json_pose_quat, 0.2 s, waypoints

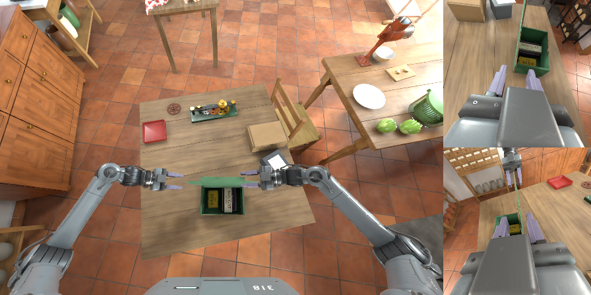R 343 -96 276, 0 94 -34, 100 -1 0, 40. L 344 200 210, 0 -82 -58, -100 0 0, 45. Base. Head 0 69. Camera 216 0 986, 36 0 -93, 0 -100 0
{"right": {"position": [0.343, -0.096, 0.276], "rotation": [0.405, -0.581, -0.577, -0.406], "gripper": 0.040}, "left": {"position": [0.344, 0.200, 0.210], "rotation": [0.326, 0.627, -0.629, 0.325], "gripper": 0.045}, "base": [0.000, 0.000, 0.000], "head": [-0.001, 1.199]}

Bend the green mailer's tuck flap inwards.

{"right": {"position": [0.343, -0.091, 0.276], "gripper": 0.000}, "left": {"position": [0.344, 0.199, 0.210]}, "head": [0.002, 1.199]}
